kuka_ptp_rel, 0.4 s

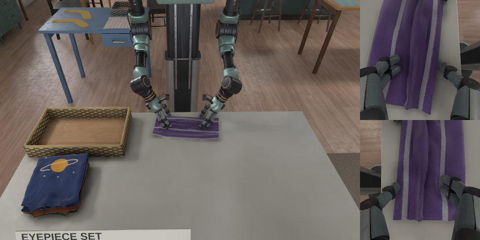R joints -18 -4 85 31 -66 -12, 304 -91 20, 9 52 -85, 100 -6 7, 80, tips 0 -49 146, 12 47 147, -12 48 147. L joints -14 -5 82 29 -69 -16, 314 80 20, 3 -53 -85, -100 5 -7, 79, tips 0 48 146, 12 -47 147, -12 -48 146. Torso joints 932. Base. Camera 1281 -74 872, -75 3 -66, 4 100 0

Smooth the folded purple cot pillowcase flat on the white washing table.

R: PTP_REL {A1 -2.77, A2 -0.06, A3 1.94, A4 0.20, A5 0.60, A6 -0.65}
R: GRIP(81.8)
L: PTP_REL {A1 -2.62, A2 -0.26, A3 2.07, A4 -0.13, A5 0.35, A6 -0.97}
L: GRIP(81.2)
L: SET_thumb({thumb_x 0.0, thumb_y 0.5, thumb_z -1.0})
